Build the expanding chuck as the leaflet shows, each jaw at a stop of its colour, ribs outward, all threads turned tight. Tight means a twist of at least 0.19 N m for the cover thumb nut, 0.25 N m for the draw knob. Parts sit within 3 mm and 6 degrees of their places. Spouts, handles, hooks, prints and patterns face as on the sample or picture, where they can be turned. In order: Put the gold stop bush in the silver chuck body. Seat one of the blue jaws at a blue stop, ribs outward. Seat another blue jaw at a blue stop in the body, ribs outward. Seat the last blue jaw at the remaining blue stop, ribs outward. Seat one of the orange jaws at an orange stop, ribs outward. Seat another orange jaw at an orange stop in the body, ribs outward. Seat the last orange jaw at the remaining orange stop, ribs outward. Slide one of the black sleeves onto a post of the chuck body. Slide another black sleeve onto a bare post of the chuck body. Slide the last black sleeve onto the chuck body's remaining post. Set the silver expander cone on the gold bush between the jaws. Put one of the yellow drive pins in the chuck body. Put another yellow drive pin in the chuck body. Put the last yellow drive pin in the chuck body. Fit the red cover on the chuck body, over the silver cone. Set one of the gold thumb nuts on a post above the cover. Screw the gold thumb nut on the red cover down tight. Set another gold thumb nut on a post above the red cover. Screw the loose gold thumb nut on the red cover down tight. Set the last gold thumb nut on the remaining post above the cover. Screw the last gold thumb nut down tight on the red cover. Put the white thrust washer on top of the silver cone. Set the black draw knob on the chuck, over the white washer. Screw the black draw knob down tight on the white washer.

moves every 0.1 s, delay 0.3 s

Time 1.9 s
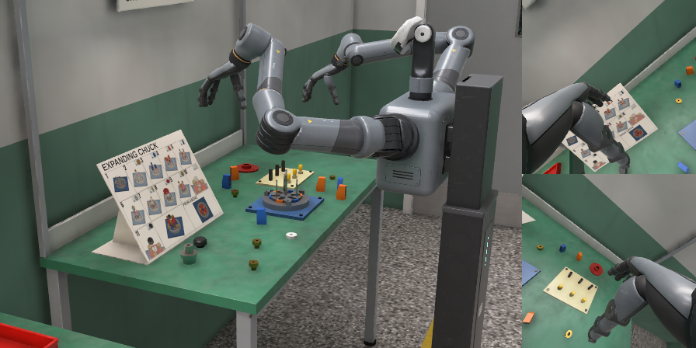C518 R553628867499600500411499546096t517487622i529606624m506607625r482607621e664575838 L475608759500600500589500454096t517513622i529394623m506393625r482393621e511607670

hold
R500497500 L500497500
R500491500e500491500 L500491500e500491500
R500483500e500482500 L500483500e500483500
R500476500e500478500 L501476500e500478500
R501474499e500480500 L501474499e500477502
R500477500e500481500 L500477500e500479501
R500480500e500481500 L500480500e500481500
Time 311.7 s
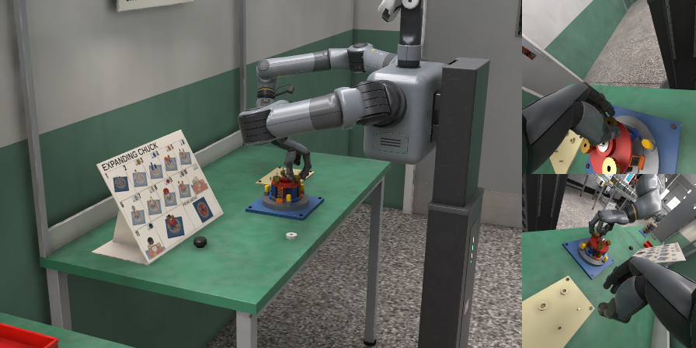C518 R507660860500600500487500401028t517525623i526569625m506570624r487540566e587590861 L530675793499600501410500456023t519472624i525433625m506433625r487458557e499611697

L500500500500497500500t499500500r500500504
L500500500500491500500
L500500500500484500500
L500500500500476500500
L500501499500470500500
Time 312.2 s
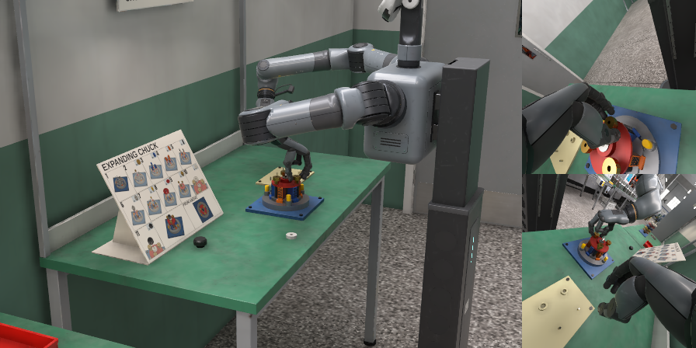C518 R507660861500600500487500401028t517525623i526569625m506570624r487540566e587590861 L530675793499600501412499453028t517476624i526431625m506431625r487460566e499610696

L500501499500466500500
L501500500500466499500
L501500500500469499500
L501500500500475500500
L501500500501482500500
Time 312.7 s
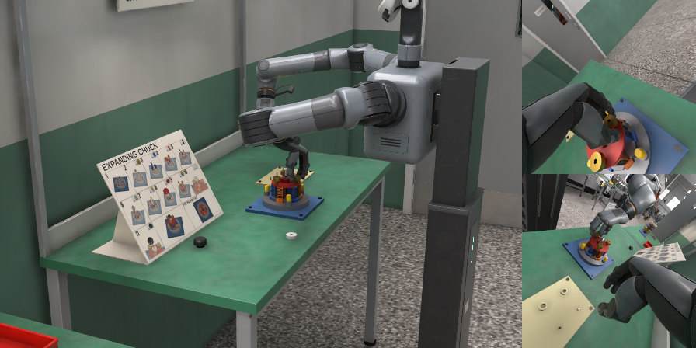C518 R507660860500600500487500401028t517525623i526569625m506570624r487540566e587590861 L530675793499600500447499415028t517476623i526431625m506431625r487460566e500610686

L500500501501490500500t500495500i499506500m500505500
L499500500500496500500
Li499506500m500505500
Lt500496500i500501499m500500499
Lt500496500
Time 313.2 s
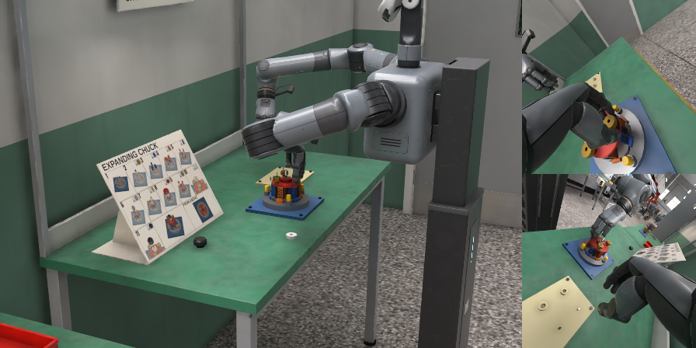C518 R507660860500600500487500401028t517525623i526569625m506570624r487540566e587590861 L530675794499600501479501402024t517474624i525433625m506434625r487460566e502616682

Lt500495499i500506499m500504499
Lt501486495i499512497m500510497r500500498
L500500500t503477491i499517495m500515495r500500497
L500500500500509500500t503475490i499517494m500515494
L499500499500524500500t503474490i499517494r500500497
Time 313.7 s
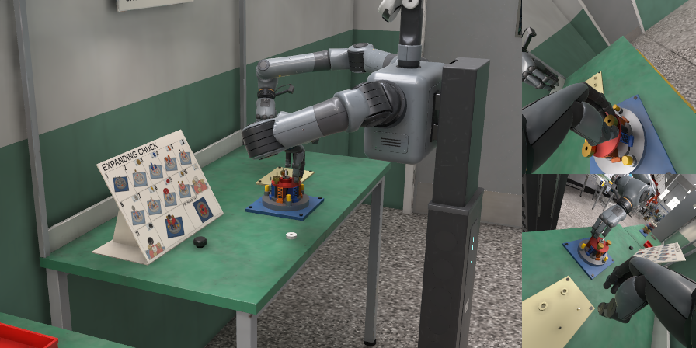C518 R507660860500600500487500401028t517525623i526569625m506570624r487540566e587590861 L530675793499600501479501402019t517469624i525435625m506435625r487460566e502616682

L499499500500526500500t502477491i499515495m500512495r500500497
L500499500500514500500t501476491i499516495m500512495
Lt500474490i499517494r500500497
L501499499500501500500
Lt499474490i499518494r500499497
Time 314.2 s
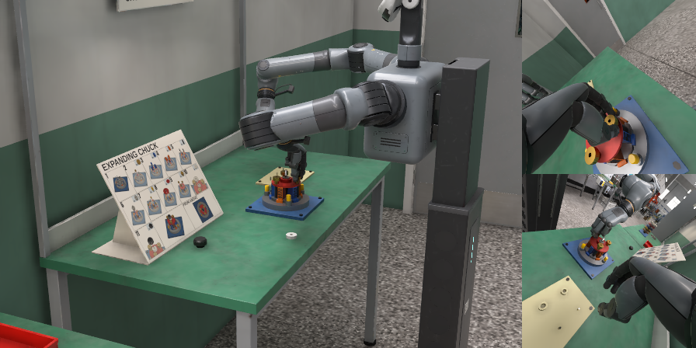C518 R507660861500600500487500401028t517525623i526569625m506570624r487540566e587590861 L530675794499600501453500412016t519469623i525436625m506438624r487460561e500609686

hold
hold
L500500499500515500500r500499499
L500500500500527501500
L501499500500521500500
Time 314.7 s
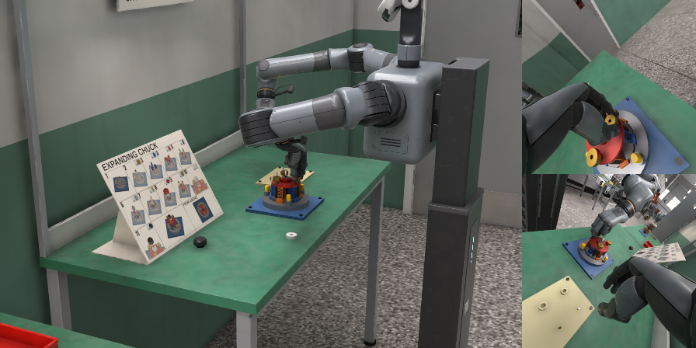C518 R507660861500600500487500401028t517525623i526569625m506570624r487540566e587590861 L530675794499600501452500412016t519469623i525436625m506438624r487459557e500609686

hold
hold
hold
Lt498475490r500499499
hold
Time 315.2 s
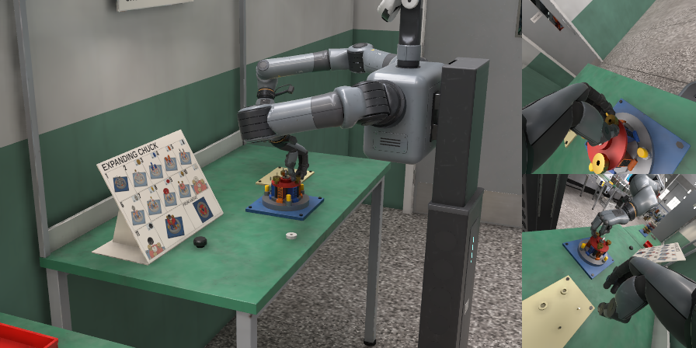C518 R507660861500600500487500401028t517525623i526569625m506570624r487540566e587590861 L530675794500600500431500427015t519469623i525435625m506439624r487458557e499607691

hold
L501500500500515501500
L501499500500527501500
L501499500500521500500
L501499500500509499500
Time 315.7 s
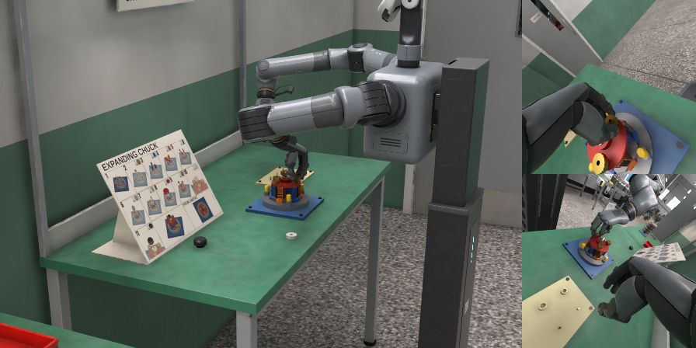C518 R507660860500600500487500401028t517525623i526569625m506570624r487540566e587590861 L530675794499600500426500433015t518469623i525435625m506439624r486457556e498608693

hold
hold
hold
hold
L501499499500509501500
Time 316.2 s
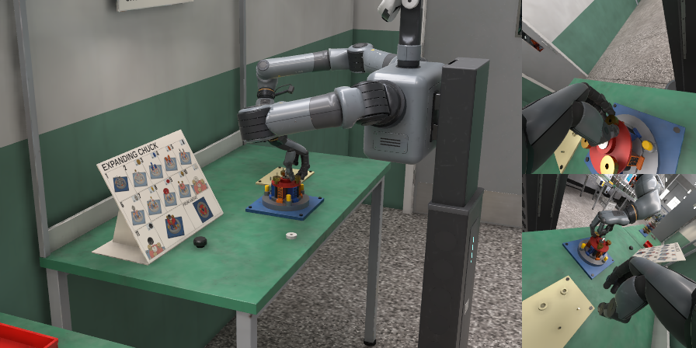C518 R507660861500600500487500401028t517525623i526569625m506570624r487540566e587590861 L530675794500600500415500448015t518469623i525435625m506439624r486457556e498609697

L501499500500517501500t498474489m500509496
L501499500500513500500e500499512
hold
hold
hold
hold
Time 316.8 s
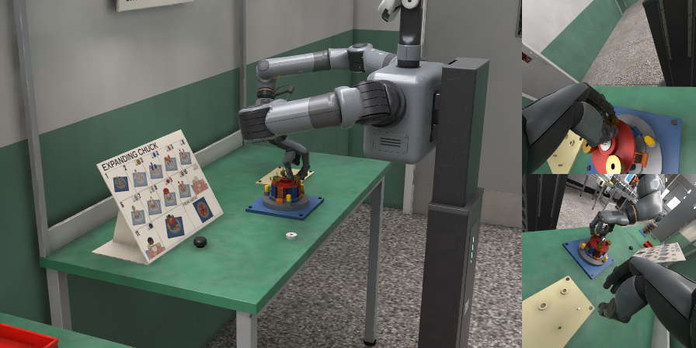C518 R507660861500600500487500401028t517525623i526569625m506570624r487540566e587590861 L530675794500600500408500461015t517469623i525435625m506440624r486457556e498609700

Lt499481493i499515495m500506497
Lt500493498i500505499m500502499
Lt500501500i500499500m500499500
Lt500501500i500499500m500499500
Lt500501500i500498500m500498500
Lt500501500i500497500m500498500
Lt500504500i500495500m500494500r500501502
Lt500504500i500497500m500493500r500501505
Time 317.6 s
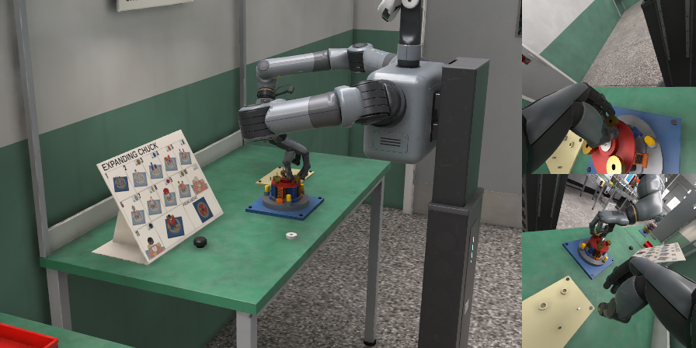C518 R507660861500600500487500401028t517525623i526569625m506570624r487540566e587590861 L530675794500600500408500462020t517472623i525434625m506438624r486457556e498609701

Li500499499r500501506
Lt500501500i500501499m500498500r500501505
Lr500501505
L500500500500494500500r500501504
L500500500500486500500t500499500r500501503
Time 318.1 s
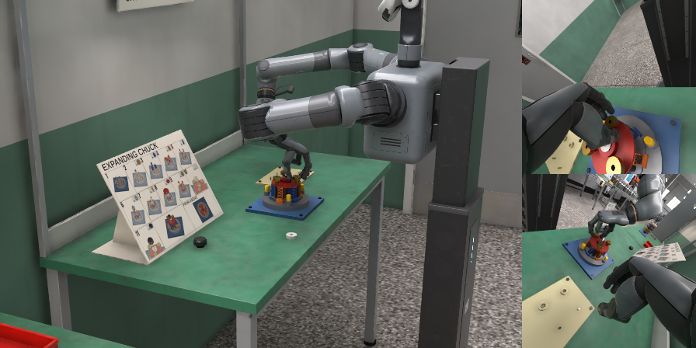C518 R507660861500600500487500401028t517525623i526569625m506570624r487540566e587590861 L530675794500600500408500462029t516476623i526430625m506431624r487458561e498609700

L500500499500478500500
L501500498500471500500r500500501
L500501498500465500500
L500501498500463500500
L502500499501466499500
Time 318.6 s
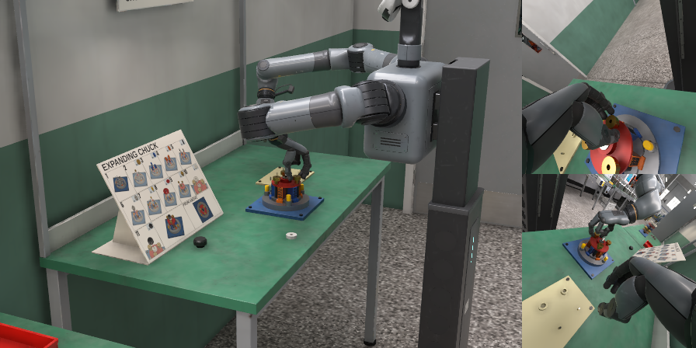C518 R507660861500600500487500401028t517525623i526569625m506570624r487540566e587590861 L530675794499600500420499440029t517475623i526430624m506431624r487460566e498607693

L502500500501470499500
L501500500500477500500
L500500500500484500500t500498500i500502500m500502500
L500500500500492500500t500496500i500504500m500504500
L500500500500497500500i500504500m500504500
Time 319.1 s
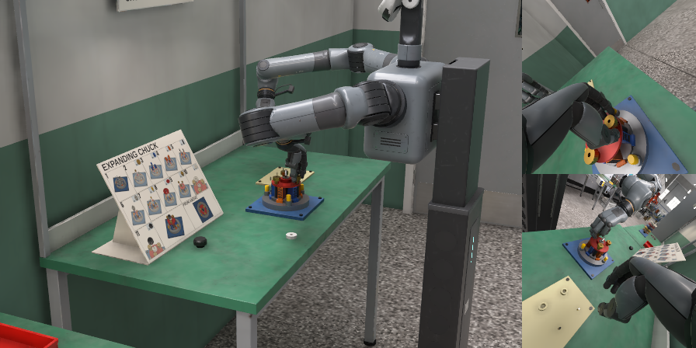C518 R507660860500600500487500401028t517525623i526569625m506570624r487540566e587590861 L530675793500600501469500405028t517475623i526430624m506431624r487460567e500611684

Lt500496500i500504500m500504500
Lt500497500i500499500m500504500
Lt500497500i500499500m500499500
Lt501492498i500505499m500504499r500500499
Lt502484495i499510498m500508497r500500497
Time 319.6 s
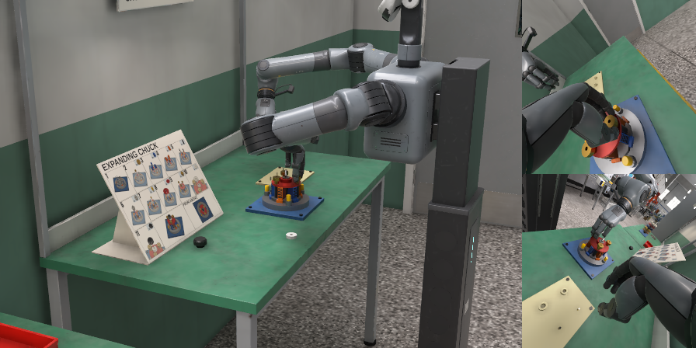C518 R507660861500600500487500401028t517525623i526569625m506570624r487540566e587590861 L530675794500600501480501402020t517471623i525434625m506435625r487460567e501613683

L500500500500503500500
L500500500500517500500t502483494i499510497m500509496r500500497
L500500500500528501500m500509496r500500497
L500499500501521500500t501483494i499510497r500500497
Lt499482493i499511496m500509496r500500497
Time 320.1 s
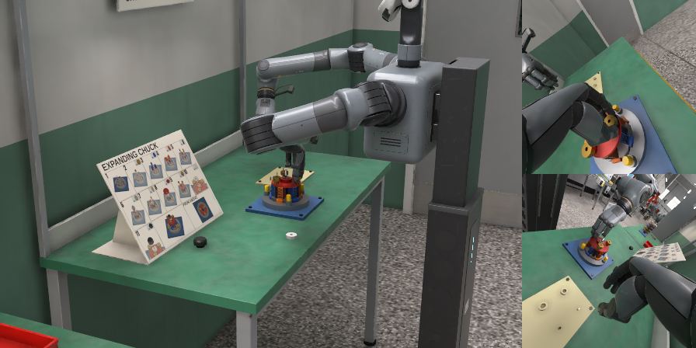C518 R507660860500600500487500401028t517525623i526569625m506570624r487540566e587590861 L530675793500600500469500405017t518468623i525435625m506436624r487460563e500610684

L501499500500502500500t498479492i499513496m500509496r500500497
Lt498476490i499514495m500511495
Lt498477491r500499498
Lr500499498
hold
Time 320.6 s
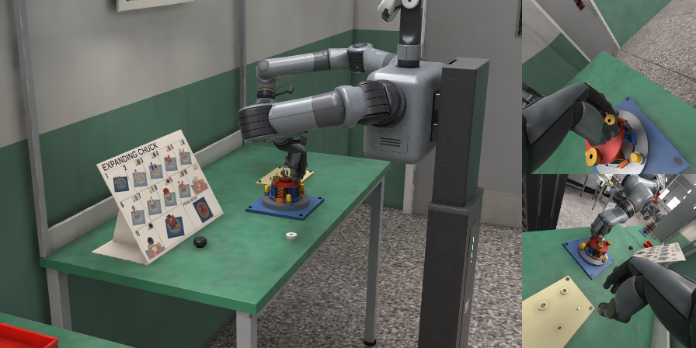C518 R507660860500600500487500401028t517525623i526569625m506570624r487540566e587590861 L530675793500600501452500412016t519468623i525435624m506437624r487459558e499606687

hold
L500499500500515500500m500510496r500498499
L500499501500527500500
L501499501500520500500
L502499500500508500500
hold
Lt501477491i499516495m500506497
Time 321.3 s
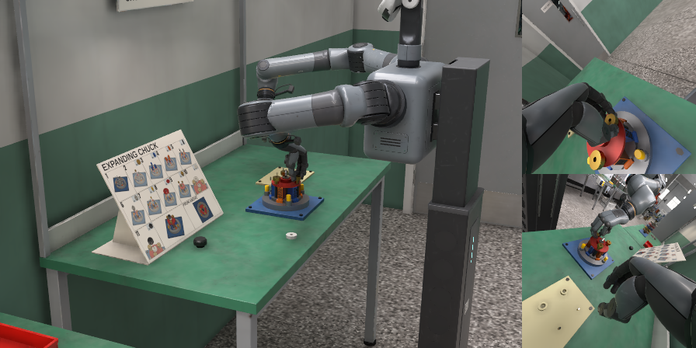C518 R507660861500600500487500401028t517525623i526569625m506570624r487540566e587590861 L529675794500600501433500426015t517468623i525434624m506440623r486457556e498604692

hold
hold
Lt501488496i499508498m500503498
Lt501500500i500501500m500501500
Lt500501500i500499500m500499500
Lt500501500i500498500m500498500
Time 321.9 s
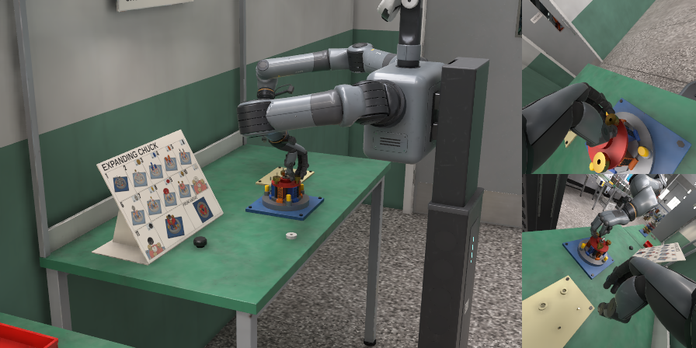C518 R507660861500600500487500401028t517525623i526569625m506570624r487540566e587590861 L529675794500600501431500428017t516470623i525433625m506440623r486457556e498604692

L502499498t500501500i500498500m500497500
Lt500501500i500497500m500497500
Lt500502500i500498500m500498500
Lt500502499i500501499m500498499
Li500501500
Lt501500500i500501500m500500499
L500500500500497500500t501501501m500498501r500502504
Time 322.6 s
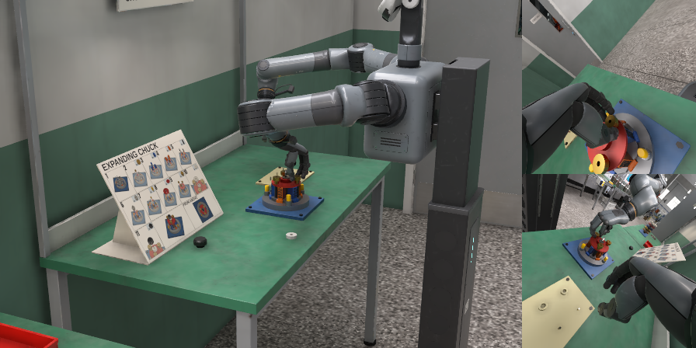C518 R507660861500600500487500401028t517525623i526569625m506570624r487540566e587590861 L530675794500600501431500428024t516473623i526430625m506435624r486457556e498604692

L500500500500492500500r500501505
L500500499500486500500t500502501m500497502r500501505
L500500499500479500500m500498501r500501505
L501500499500475500500r500501505
L502500499500475500500r500501504
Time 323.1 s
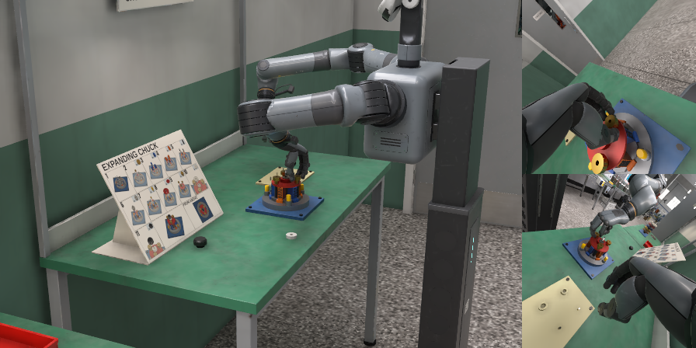C518 R507660861500600500487500401028t517525623i526569625m506570624r487540566e587590861 L530675794500600500437500422026t517474623i526431625m506433624r487458560e498604690

L502500499500479500500
L501500500500484500500
L500500500500490500500t500494500i500504500m500505500r500500501
hold
Li500505500m500505500
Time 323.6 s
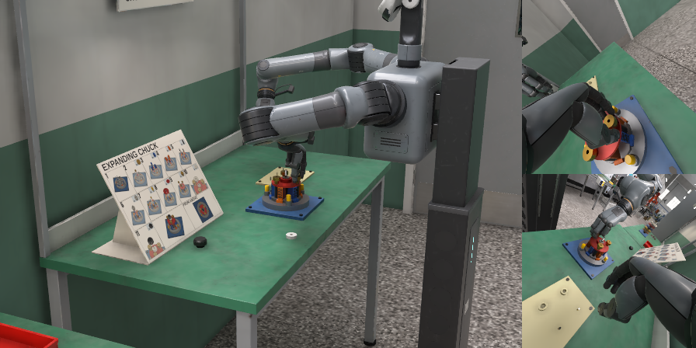C518 R507660860500600500487500401028t517525623i526569625m506570624r487540566e587590861 L530675793499600500474500404028t516476624i526431625m506431625r487459566e500610684

L500500500t500495500i500499500m500500499
Lt501499500i500501500m500502500
Lt501489497i500506499m500506498r500500498
Lt502479493i499512497m500512496r500500497
Lt503473489i499515495m500515493
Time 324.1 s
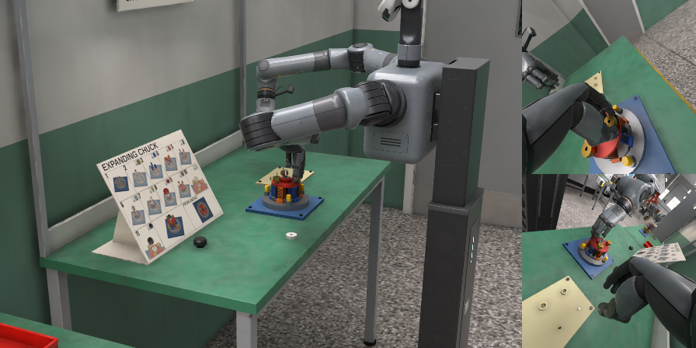C518 R507660861500600500487500401028t517525623i526569625m506570624r487540566e587590861 L530675794499600500480500402020t516470624i525434625m506434625r487459567e500611684

L500500500500509501500r500500497
L499500500500524501500t504473489i499515495m500515494r500500497
L499499500500526500500t503473489r500500497
L500499501500514500500r500500497
L501499500500504500500
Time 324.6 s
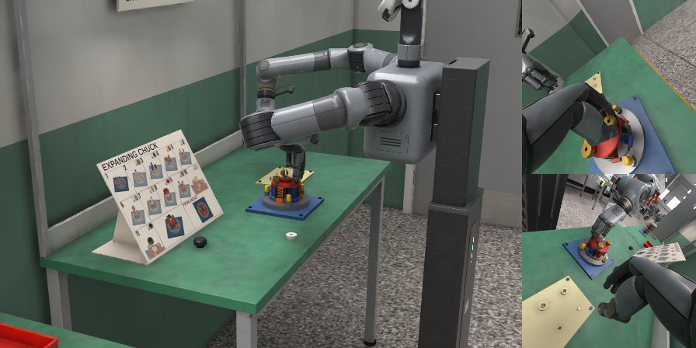C518 R507660860500600500487500401028t517525623i526569625m506570624r487540566e587590861 L530675793498600500470500405016t517468623i525436625m506436624r487459563e499606686

Lt498473489m500512495r500499497
hold
L501499500500501500500
Lt496473489r500499498
hold
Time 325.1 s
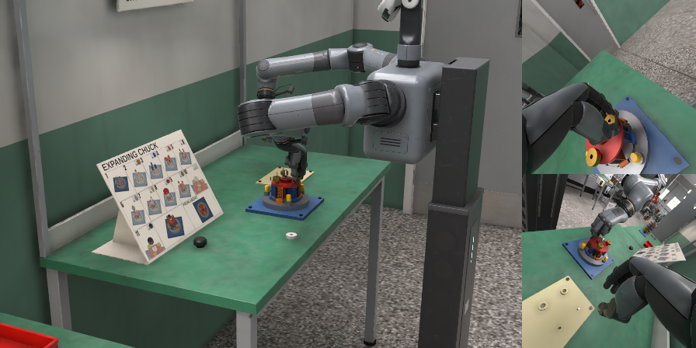C518 R507660860500600500487500401028t517525623i526569625m506570624r487540566e587590861 L530675793499600500453500412015t521468623i525435625m506437625r487459558e499603688

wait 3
L502499500
Lt496473489m500513494
hold
hold
L501499501500515500500
L501499501500527500500
L502499501500521500500
Lt503475490i499517494m500510495
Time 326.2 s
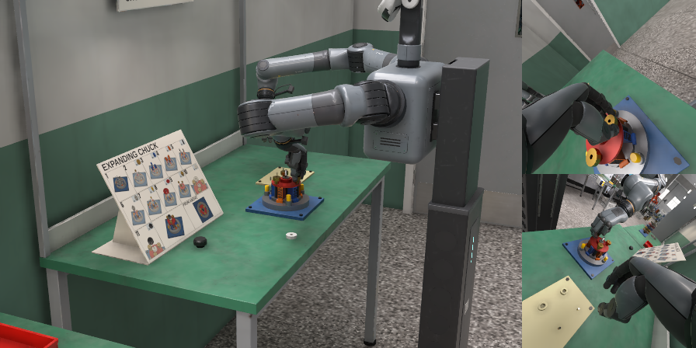C518 R507660860500600500487500401028t517525623i526569625m506570624r487540566e587590861 L530675793499600501450500413015t518468623i525435625m506437625r486458556e498602689

hold
L504498498500501500500t507475490i499517494m500507497
hold
hold
Lt504487496i499509497m500503498
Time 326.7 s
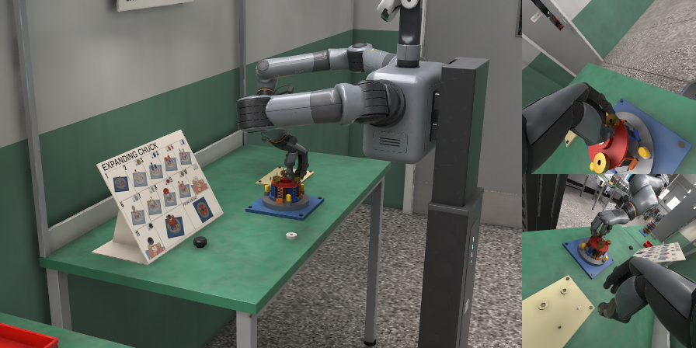C518 R507660861500600500487500401028t517525623i526569625m506570624r487540566e587590861 L529675794499600501431500427012t510466622i525435625m506441623r486458556e498602693

Lt499500500i500501500m500500499
Lt500501500i500499500m500499500
Lt500501500i500498500m500499500
Lt501501500i500498500m500498500
Lt501501500i500497500m500498500
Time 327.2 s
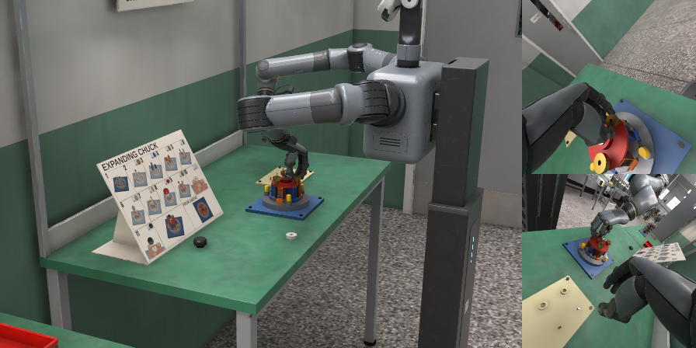C518 R507660861500600500487500401028t517525623i526569625m506570624r487540566e587590861 L530675794499600501431500428016t510469623i525434625m506440624r486458556e498601693

Lt504505500i500496500m500493500r500501504
Lt507506500i500498500m500492500r500502506
Lt508505500i500501500r500502507
Lt504502501i500501500m500498501r500501506
Lt501499501r500500504
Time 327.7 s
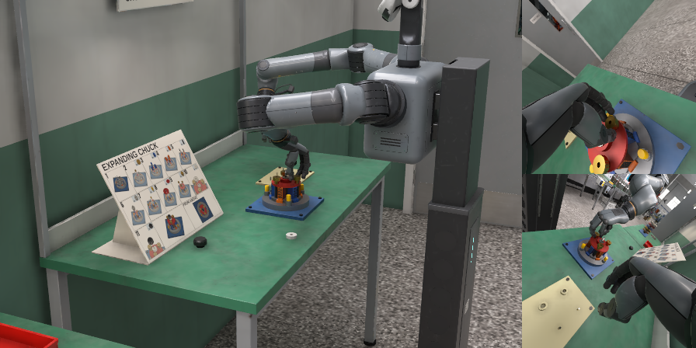C518 R507660860500600500487500401028t517525623i526569625m506570624r487540566e587590861 L531675794499600501431500428027t513475623i526430625m506432624r487459560e498601693

Lr500500503
Lm500501500
L500499500
L500493500
L500483500
L499478492500501500500t500505500i500496500m500495500e500485490
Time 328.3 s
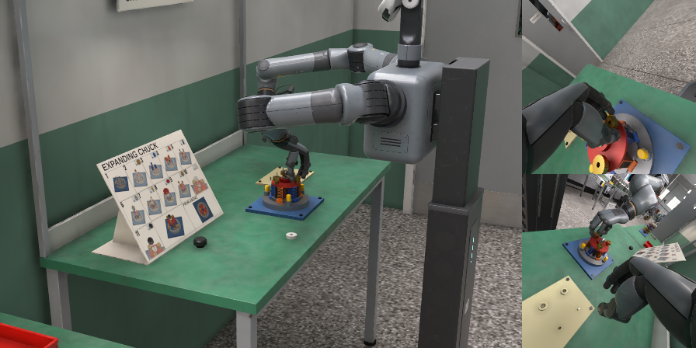C518 R507660860500600500487500401028t517525623i526569625m506570624r487540566e587590861 L530675794499600501431500428028t517475624i526431625m506431625r487460566e498601693

L498481478500502500500t500506500i501494500m500494500
L497490466500509500500
L496501460500521500500
L495510454499529500500
L494516448499532499500
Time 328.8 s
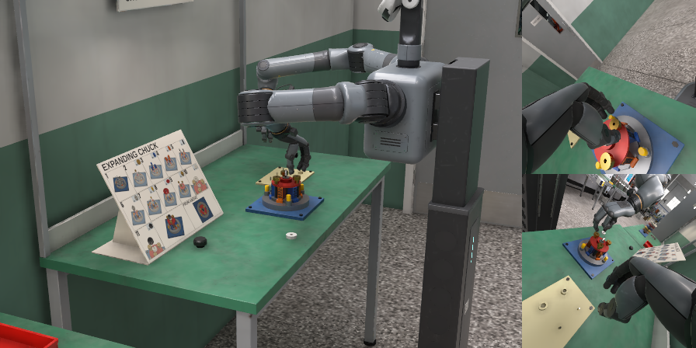C518 R507660861500600500487500401028t517525623i526569625m506570624r487540566e587590861 L530667788498600501429500430037t517480624i526426625m506426625r487460567e499596684

L494519443499532499500e507501477
L494520439499532500500e508498476
L495520441499532500500e508500482
L496518448499532500500e506501488
L495518454499527500500e506501487
